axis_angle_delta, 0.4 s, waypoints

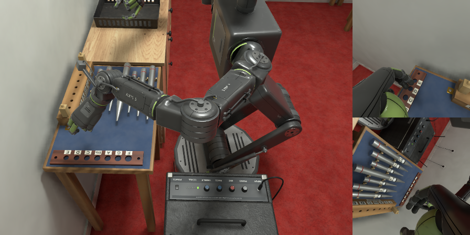R 456 -160 1109, 82 28 -51, -53 71 -47, 35, tips 15 22 124, 24 72 125, 6 72 125, -10 40 66, -21 39 59. L 593 244 959, 16 -41 -90, -73 -67 17, 72, tips 15 -3 124, 24 -90 125, 6 -90 125, -10 -40 66, -22 -39 59. Base. Camera 356 858 1717, -8 -61 -79, -99 11 1

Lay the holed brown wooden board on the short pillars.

right position: 0.0 0.0 0.0; gripper: 3.5; thumb: 0.0 0.0 0.0; index: 0.0 0.0 0.0; middle: 0.0 0.0 0.0; ring: 0.0 0.0 0.0; little: 0.0 0.0 0.0
left position: -1.3 3.4 -5.5; rotation: 0.42 0.36 0.83 25.1; gripper: 7.2; thumb: 0.0 0.0 0.0; index: 0.0 0.1 0.1; middle: 0.0 -0.1 0.0; ring: 0.0 0.0 0.0; little: 0.0 0.0 0.0
base: 0.0 0.0 0.0
